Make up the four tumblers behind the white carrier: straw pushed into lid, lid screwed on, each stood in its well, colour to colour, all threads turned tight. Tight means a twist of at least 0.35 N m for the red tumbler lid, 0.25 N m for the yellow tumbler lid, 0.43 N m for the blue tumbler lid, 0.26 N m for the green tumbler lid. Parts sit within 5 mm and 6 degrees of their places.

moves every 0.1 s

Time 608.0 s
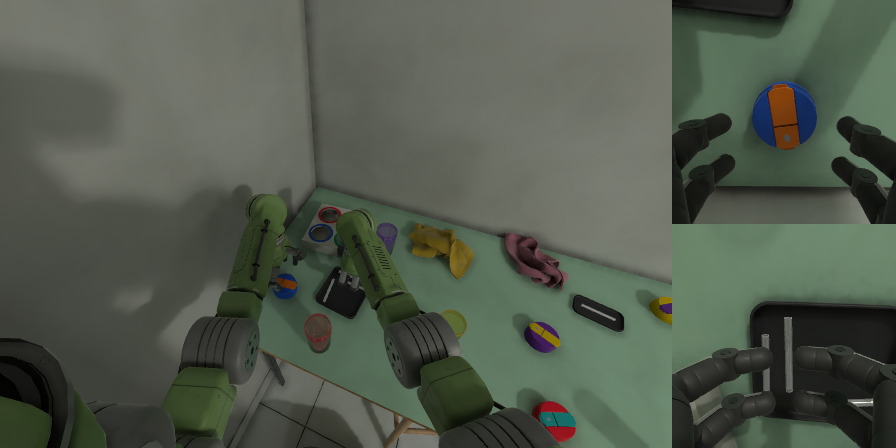C547 R516689373504600508457509410014t518485631i518515630m482514631r482485631e535618294 L462680371500600500459500409081t518548646i518451646m482452646r482549646e457618294

R501518498e500495502 L501522498e500506502
R502524497 L500528498
R501521499 L500528499
R501517498 L500525499
R501510498 L501518499
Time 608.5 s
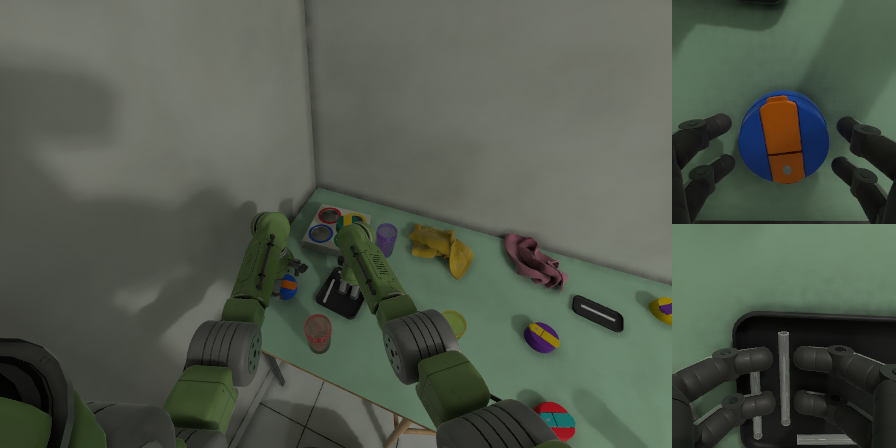C547 R516700372504600508457508410014t518485631i518515630m482514631r482485631e535618295 L462694371500600499459500409081t518548646i518451646m482452646r482549646e457622294

R501504498 L501510499
L501503499
R501500498 L500501498
hold
hold
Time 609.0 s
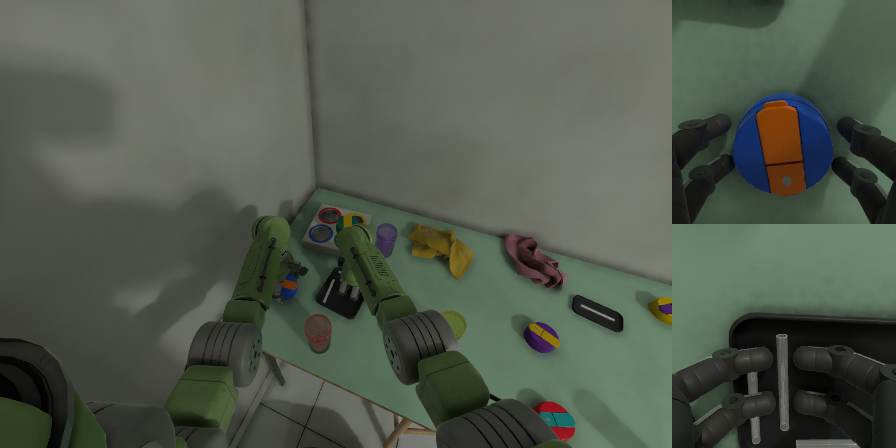C547 R516701372504600508456509410014t518485631i518515630m482514631r482486630e535618295 L462696371500600500459500409081t518548646i518451646m482452646r482549646e457623294

hold
hold
hold
hold
Rt500506500i500495500m500495500r500505500 Lt500493500i500506500m500506500r500494500
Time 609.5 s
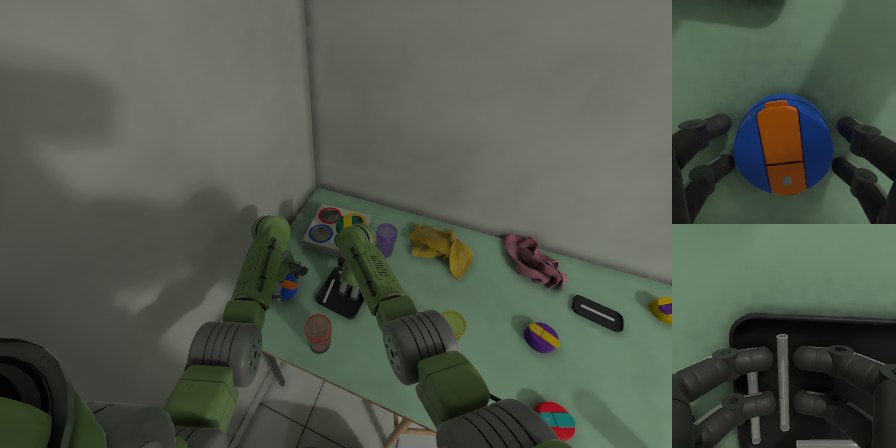C547 R516701372504600508456509410013t518485631i518515631m482514631r482486630e535618295 L462696371500600500459500409081t518548646i518451646m482452646r482548646e457623294

Lt500488500i500512500m500512500r500488500
Ri500495500m500495500 Lt500488500i500512500m500512500r500488500
Rt500504500i500495500m500495500r500505500 Lt500490500i500512500m500512500r500488500
Ri500495500m500495500 Lt500497500i500507500m500505500r500495500
Rt500499499i500499499m500499499r500501500 Lt500491499i500516498m500513498r500488498
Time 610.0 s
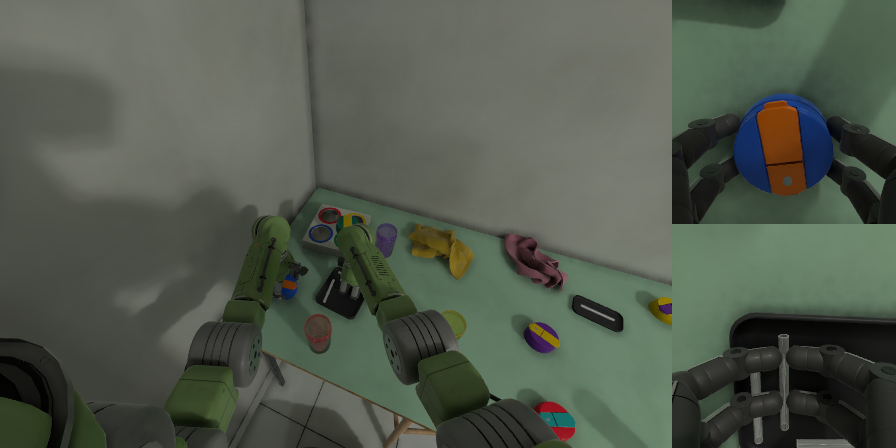C547 R516700372504600508457509410002t518491632i518509632m482509632r482491631e535618295 L462696371500600500459500409065t518540647i518458647m482461647r482539647e457623294

Rt500502497i500495496m500495496r500505497 Lt500487497i500522496m500519496r500482496
Ri500495496r500505496
Rm500495497r500505497 L501495499t500487498m500517497r500482497
Ri500495497m500494497 L501487499
R500499499t500503498i500494497r500506497 L503476499500498500500
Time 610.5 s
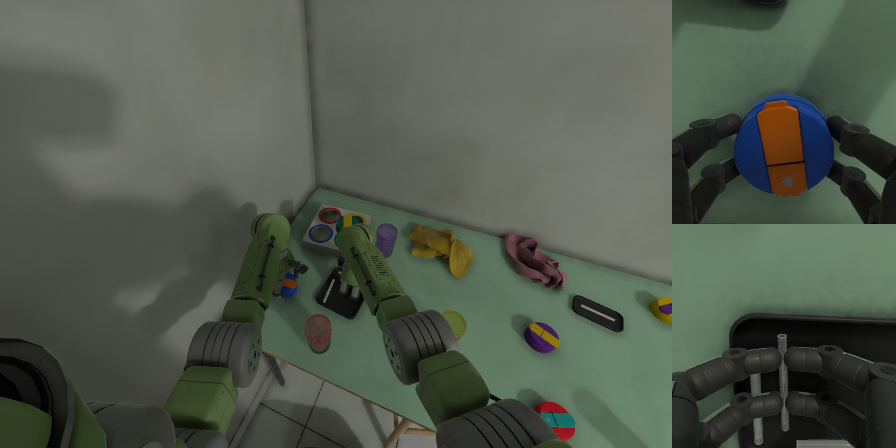C547 R517701372504600508456509410001t518491630i518508630m482508630r482491630e535618295 L462693371500600500460500408063t519539646i518460646m482462646r482538646e457622294

R500496499m500493496r500507496 L506464500500496499500
R501489499t500504498i500493496m500492496r500508496 L515456501500490497500
R501480498t500505497m500492495r500509495e502501497 L528452502500482495500
R504470497501499505500i500492495m500491495e508507491 L539452502499476494500
R509461496502497513500i500491495m500490494r500510494 L545452502498472493500
